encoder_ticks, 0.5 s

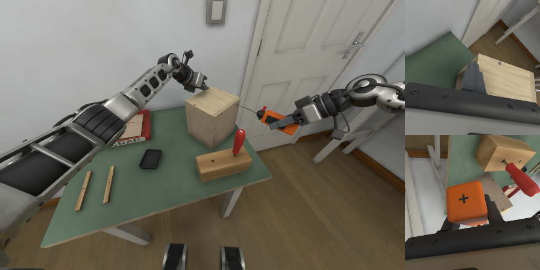R joints 103 67 -113 99 -51 48 149, 486 -231 168, 24 64 -73, -74 61 29, 42. L joints 70 7 -46 45 -111 57 -13, 700 15 180, 49 -59 -64, -62 -75 21, 0. Torso joints 361. Base. Head 3 46. Camera 121 4 476, 70 3 -72, 5 -100 0
3217,2812,764,3171,1466,2594,3745,42,2850,2131,1523,2561,786,2695,1897,0,361,0,0,2048,2080,2568

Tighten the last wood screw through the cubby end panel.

3231,2789,744,3163,1494,2572,3732,32,2846,2121,1525,2565,799,2700,1895,0,361,0,0,2048,2080,2568
